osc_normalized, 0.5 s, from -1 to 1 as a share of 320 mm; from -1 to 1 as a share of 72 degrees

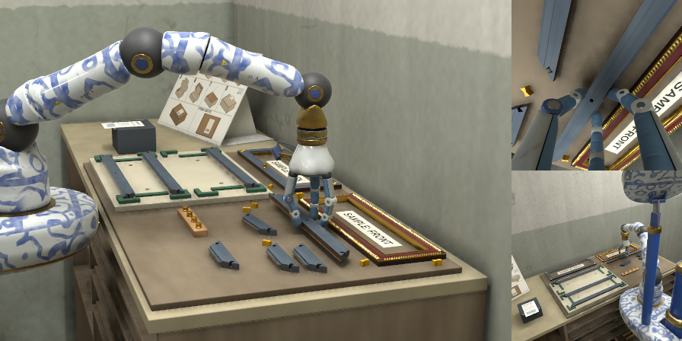R 618 -248 47, 0 0 -100, 100 0 0, 40, tips 0 -27 152, 24 15 152, -24 14 152. Base. Camera 27 -1766 554, 29 92 -25, 95 -30 0

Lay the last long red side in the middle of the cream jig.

[-0.056, 0.208, 0.102, -0.003, 0.006, 0.000, 0.65, 0.000, 0.000, 0.000, 0.000, 0.000, 0.000, 0.000, 0.000, 0.000, 0.000, 0.000, 0.000]
